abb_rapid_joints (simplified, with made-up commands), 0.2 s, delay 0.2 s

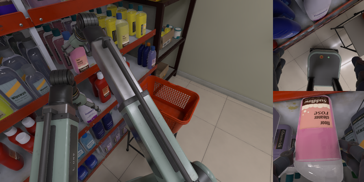R joints -17 119 190 10 -72 -102, 720 76 1177, 64 37 -67, -50 87 0, 75, tips 0 -48 145, 12 44 147, -12 45 147. L joints -9 112 14 -1 -106 98, 473 108 970, 11 0 -99, 0 -100 0, 126, tips 0 75 145, 12 -74 147, -12 -74 147. Torso joints 541. Camera 38 -24 1513, 66 -21 -72, -31 -95 0
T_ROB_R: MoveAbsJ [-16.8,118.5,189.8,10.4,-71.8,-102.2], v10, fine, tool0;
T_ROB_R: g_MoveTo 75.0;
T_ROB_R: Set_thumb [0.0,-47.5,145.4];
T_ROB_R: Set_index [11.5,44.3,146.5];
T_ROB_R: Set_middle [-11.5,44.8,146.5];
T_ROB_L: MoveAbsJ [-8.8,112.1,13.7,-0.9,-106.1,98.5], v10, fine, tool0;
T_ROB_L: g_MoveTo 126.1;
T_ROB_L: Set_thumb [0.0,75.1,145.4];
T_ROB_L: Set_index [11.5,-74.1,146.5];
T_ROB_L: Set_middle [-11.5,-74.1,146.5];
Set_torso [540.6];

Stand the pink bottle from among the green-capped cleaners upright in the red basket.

T_ROB_R: MoveAbsJ [-16.9,122.0,209.4,10.0,-74.8,-101.6], v400, fine, tool0;
T_ROB_R: g_MoveTo 60.3;
T_ROB_R: Set_thumb [0.0,-23.1,141.8];
T_ROB_R: Set_index [11.5,23.6,143.7];
T_ROB_R: Set_middle [-11.5,24.1,143.6];
